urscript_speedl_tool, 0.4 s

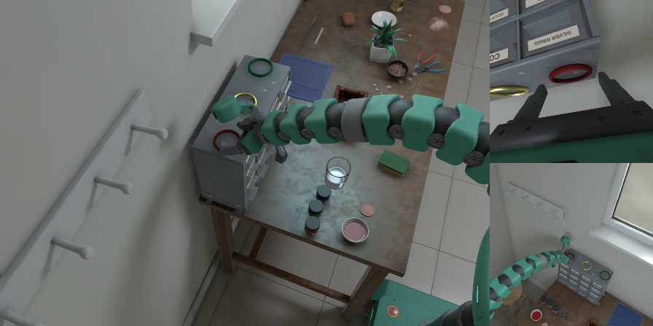R -56 977 718, -67 67 33, -45 0 -89, 89. Camera 2069, -2 84 54, 100 2 0

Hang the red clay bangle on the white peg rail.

speedl(in_tool([0.001, 0.001, 0.019, 0.00, 0.00, 0.00]), a=5)
rq_move(55)
